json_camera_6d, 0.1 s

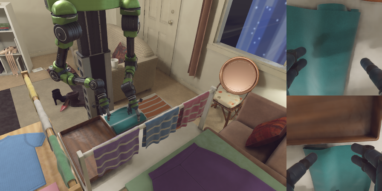R -267 145 1286, 0 84 54, -60 -43 67, 60, tips 0 -39 146, 12 38 147, -12 38 147. L -69 158 1378, 1 84 54, 60 42 -68, 96, tips 0 56 146, 12 -57 147, -12 -57 147. Base. Camera 1004, 5 -80 -59
{"right": {"position": [-0.267, 0.145, 1.286], "rotation": [-0.797, 0.329, -0.507, -0.604, -0.428, 0.672], "gripper": 0.060, "thumb": [0.000, -0.039, 0.146], "index": [0.012, 0.038, 0.147], "middle": [-0.012, 0.038, 0.147]}, "left": {"position": [-0.069, 0.158, 1.378], "rotation": [0.799, -0.332, 0.501, 0.601, 0.421, -0.679], "gripper": 0.096, "thumb": [0.000, 0.056, 0.146], "index": [0.012, -0.057, 0.147], "middle": [-0.012, -0.057, 0.147]}, "base": [0.000, 0.000, 0.000]}

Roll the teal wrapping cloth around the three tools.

{"right": {"position": [-0.267, 0.145, 1.286], "rotation": [-0.797, 0.329, -0.507, -0.604, -0.428, 0.672], "gripper": 0.060, "thumb": [0.000, -0.039, 0.146], "index": [0.012, 0.037, 0.147], "middle": [-0.012, 0.037, 0.147]}, "left": {"position": [-0.068, 0.173, 1.386], "rotation": [0.799, -0.327, 0.505, 0.601, 0.443, -0.665], "gripper": 0.095, "thumb": [0.000, 0.058, 0.146], "index": [0.012, -0.057, 0.146], "middle": [-0.012, -0.058, 0.147]}, "base": [0.000, 0.000, 0.000]}
